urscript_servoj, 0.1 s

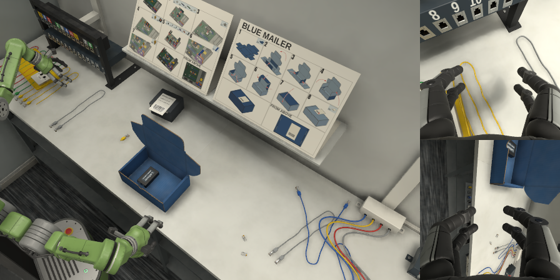R joints 54 -8 77 53 100 -144 -7, 469 -459 1020, 55 33 -77, 67 38 64, 48, tips 18 -32 147, 18 32 147, -18 32 146, -18 -32 147. L joints 52 -10 82 35 64 -109 68, 488 525 934, 54 -9 -84, -16 -99 0, 97, tips 18 57 146, 18 -56 147, -18 -56 147, -18 56 146. Torso joints 690. Base. Camera 383 -955 2168, 32 50 -81, 84 -54 0
servoj([0.9429, -0.1361, 1.3375, 0.9300, 1.7476, -2.5150, -0.1201]) # right
rq_move(158) # right
set_thumb([0.018, -0.032, 0.147]) # right
set_index([0.018, 0.032, 0.147]) # right
set_middle([-0.018, 0.032, 0.146]) # right
set_ring([-0.018, -0.032, 0.147]) # right
servoj([0.9114, -0.1825, 1.4345, 0.6092, 1.1108, -1.8975, 1.1831]) # left
rq_move(59) # left
set_thumb([0.018, 0.057, 0.146]) # left
set_index([0.018, -0.056, 0.147]) # left
set_middle([-0.018, -0.056, 0.147]) # left
set_ring([-0.018, 0.056, 0.146]) # left
set_torso([0.690])
set_base([0.000, 0.000, 0.0000])

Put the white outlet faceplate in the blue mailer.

set_index([0.018, 0.031, 0.147]) # right
set_ring([-0.018, -0.031, 0.147]) # right
servoj([1.0120, -0.1209, 1.3713, 0.5793, 1.0687, -1.8350, 1.1709]) # left
set_index([0.018, -0.057, 0.147]) # left
set_middle([-0.018, -0.057, 0.147]) # left
set_ring([-0.018, 0.057, 0.146]) # left
